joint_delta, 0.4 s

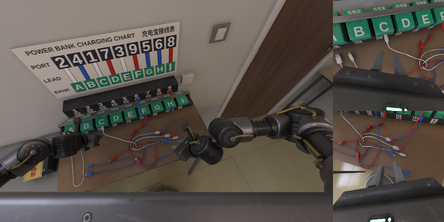R joints 54 29 -98 126 -43 -62 107, 372 -48 130, 40 41 -82, 71 -71 0, 27. L joints -1 52 -27 119 -36 -52 79, 430 342 91, 55 -8 -83, -14 -99 0, 27. Torso joints 937. Base. Head 0 56. Camera 121 0 771, 56 0 -83, 0 -100 0

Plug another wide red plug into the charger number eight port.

R466340464396502442529500 L476579503514480651404500 B500500500
